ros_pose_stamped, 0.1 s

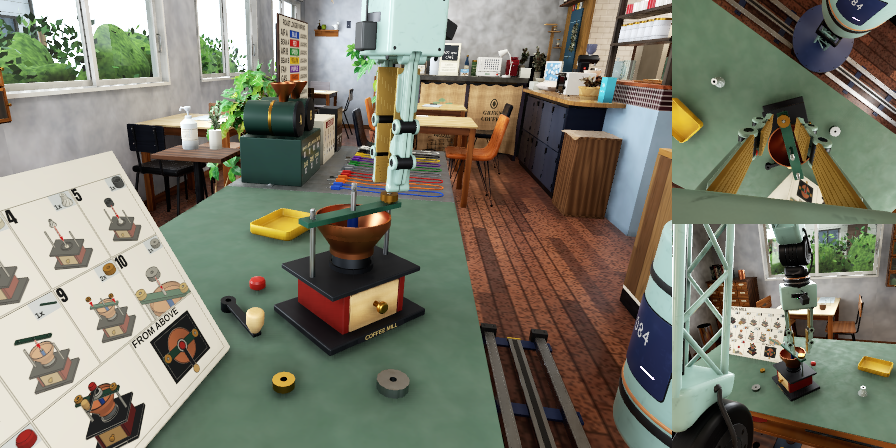R 544 -13 224, 0 0 -100, -44 90 0, 45. Camera 503 674 380, 17 -93 -34, -98 -19 2
pose: {position: {x: 0.5440, y: -0.0125, z: 0.2240}, orientation: {x: -0.226, y: 0.974, z: 0.001, w: 0.002}}
gripper: {position: 0.0451}

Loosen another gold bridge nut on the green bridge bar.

pose: {position: {x: 0.5439, y: -0.0125, z: 0.2080}, orientation: {x: -0.225, y: 0.974, z: 0.001, w: 0.002}}
